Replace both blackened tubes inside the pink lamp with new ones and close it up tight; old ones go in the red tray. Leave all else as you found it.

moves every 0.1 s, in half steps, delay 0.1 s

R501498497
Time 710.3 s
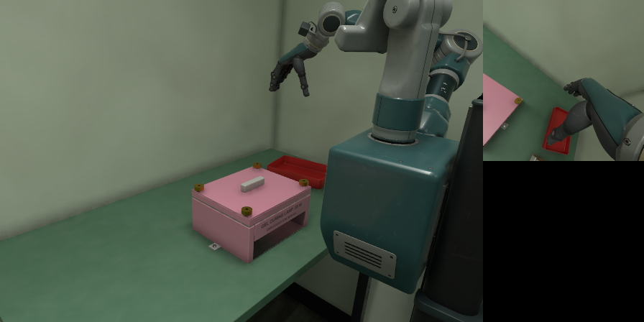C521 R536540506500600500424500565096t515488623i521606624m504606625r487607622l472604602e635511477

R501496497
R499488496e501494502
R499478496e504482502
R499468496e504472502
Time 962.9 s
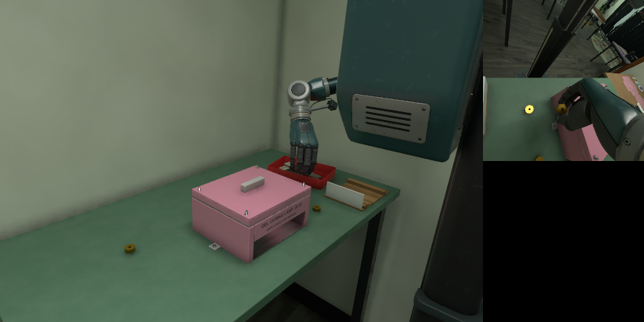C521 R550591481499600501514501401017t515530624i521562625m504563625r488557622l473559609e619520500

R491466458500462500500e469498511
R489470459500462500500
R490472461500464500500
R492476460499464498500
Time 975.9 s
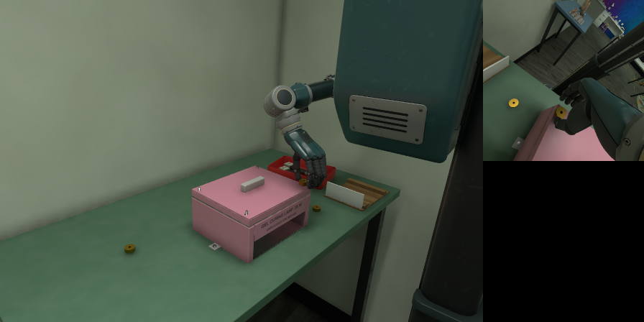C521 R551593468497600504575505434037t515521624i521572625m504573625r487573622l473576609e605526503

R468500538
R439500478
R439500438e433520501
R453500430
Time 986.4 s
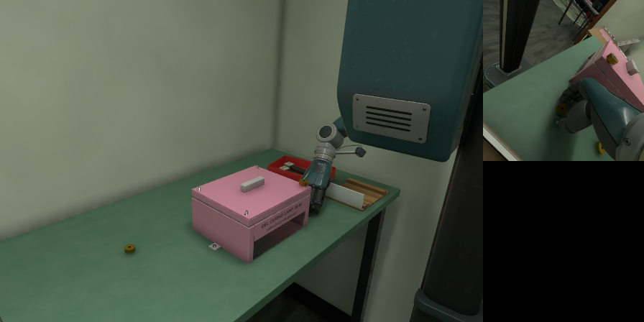C521 R562625484500600500451500413032t515524624i521571625m504571625r488570621l472573610e630523495

Rt500503500i500496500m500496500
Rt500504500i500496500m500496500r500495500l500495500
Ri500496500m500496500r500495500l500495500
Rt500503500i500496500m500496500l500494500
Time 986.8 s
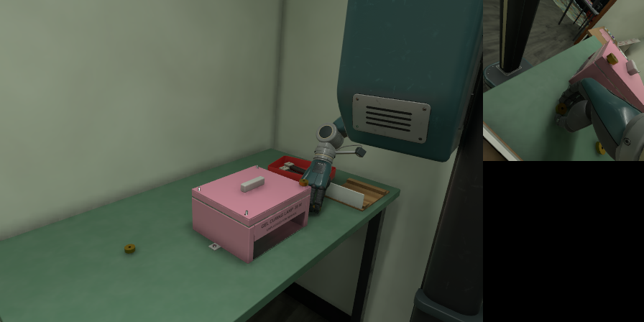C521 R562625484500600500451500413023t515528624i521566625m504566625r488565621l472568610e630523495

Rt500504500i500496500m500496500r500495500l500494500
Rt500499500i500501500m500498500r500495500l500494500
Rt500504499i500499500m500500499r500498500l500498500
Rt501509497i500496499m500499499
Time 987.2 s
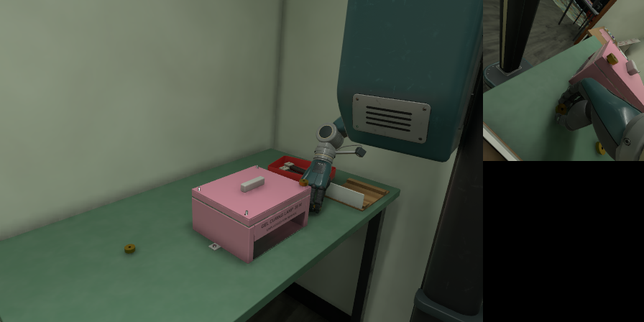C521 R562625484500600500451500413021t515528625i521564625m504564625r488559621l472560610e630523495

Rt501511497i500495498
Ri500495498m500497499
R501494497t500509498i500494498m500496499r500499500
R501486497
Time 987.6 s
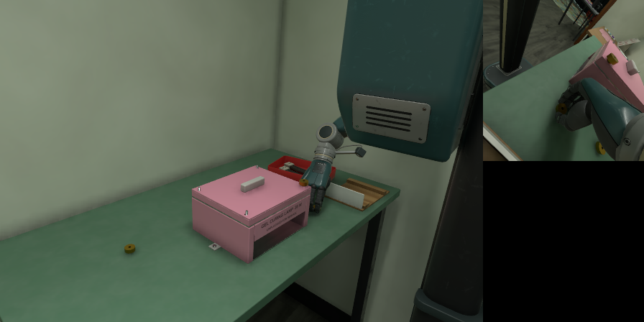C521 R562625484500600500451500413018t516531624i521564625m504564625r488560621l472561610e630523495

R499470496502498499500t500509498
R497448495502496499500i499494499
R494426492500492500500t500510497m501495498
R489408488500488500500l500499500
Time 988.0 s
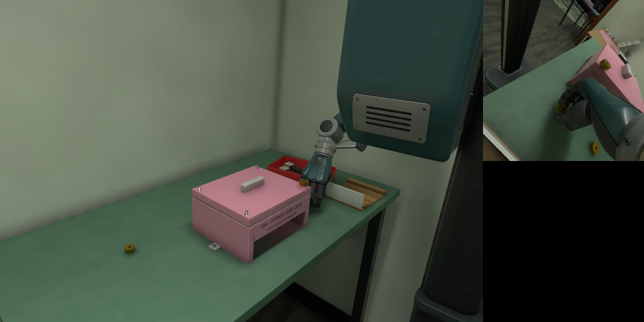C521 R562616484500600501453501412017t515531624i521563625m504564625r488559621l472561610e633518494

R484400480500486500500t500511497i500494498m501494498r500499500
R475400471500484500500
R468408464499480498500
R458414456499478498500
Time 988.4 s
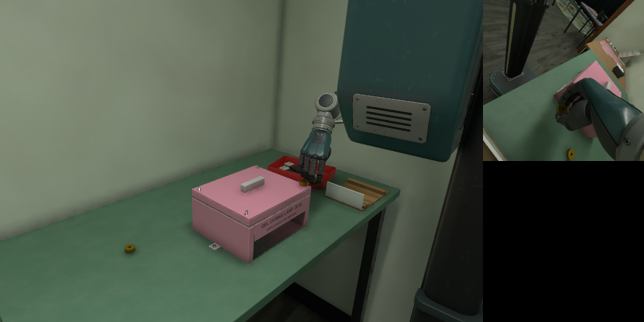C521 R558595479500600501463501407017t515531624i522562625m504564625r488558621l472560610e635513494

R451422446500474500500
R446432438500472500500e447516526
R441444434499472498500
R436454430499470498500
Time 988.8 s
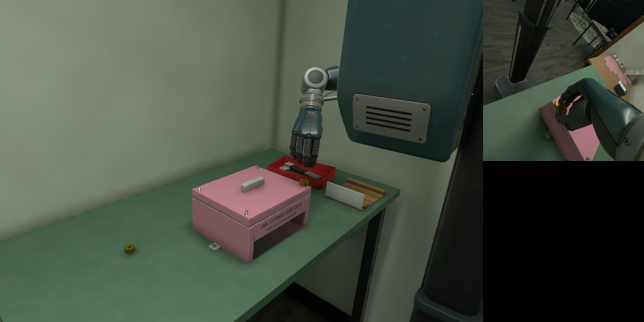C521 R547579468500600501482501402017t515531624i522562625m504564625r488558621l472560610e623517499

R433466425500468500500
R432476420500468500500
R432484420500468500500e376530513
R430494422498468501500e371526502
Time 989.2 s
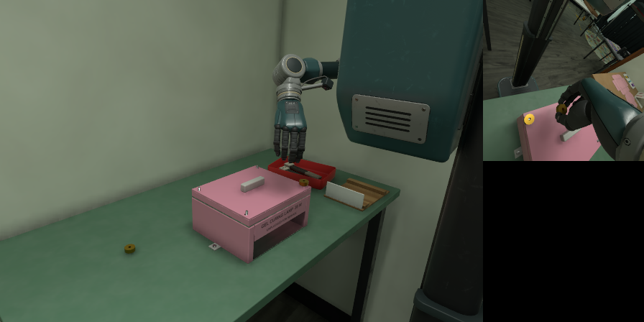C521 R532573452501600501506501400017t515531624i522562625m504564625r488558621l472560610e598525504

R429502420498466501500
R431510419500466500500
R433520422500466500500
R435530425500464500500
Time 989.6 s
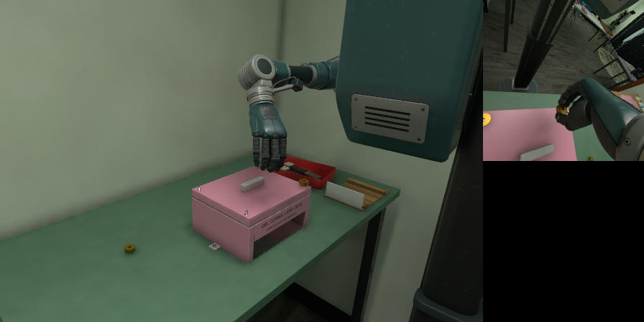C521 R516574435501600501531501405017t515531624i522562625m504564625r488558621l472560610e568531499

R445540436500466500500
R459544453500472500500t502511497i499495499e427516460
R478544471501480502500
R491538487499488503500
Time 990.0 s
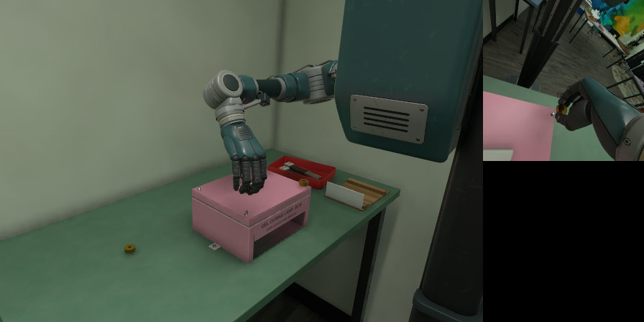C521 R506582424502600501550500414017t515531624i521562625m504564625r488558621l472560610e553535492

R499528496
hold
R501502497
hold
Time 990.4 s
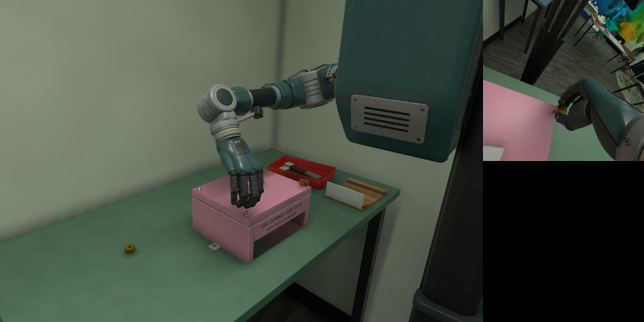C521 R505588423500600501555500416017t516531624i521563625m504564625r488558621l472560610e551537490

hold
R502502499
R504504502498500501500t499511497
R505508504496500501500
R504508502496500501500
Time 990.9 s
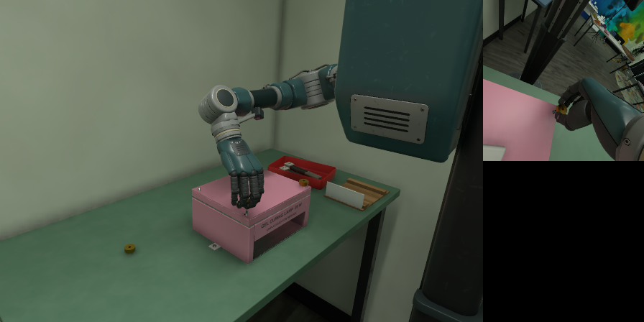C521 R505589424500600499555499416017t516531624i521563625m504564625r488558621l472560610e553538490

R503508501496500501500
R503510501
R502512499498500501500
R501510497
